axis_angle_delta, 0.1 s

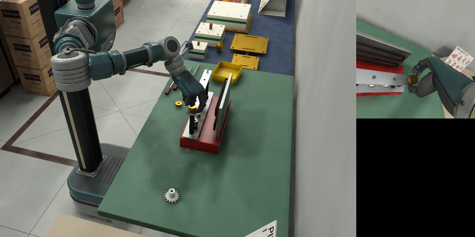R 541 -230 197, 1 0 -100, 91 -40 1, 34, tips 17 21 124, 24 71 126, 6 71 125, -10 42 57, -22 42 52. Base. Camera 733 -1131 918, -20 74 -65, 96 27 1

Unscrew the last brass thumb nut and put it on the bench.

position: 0.1 0.1 0.0; rotation: 0.00 0.00 -1.00 30.0; gripper: 3.8; thumb: -0.2 -0.1 0.0; index: 0.0 0.1 0.0; middle: 0.0 0.3 0.0; ring: 0.0 -0.2 0.6; little: 0.0 -0.1 0.3
base: 0.0 0.0 0.0
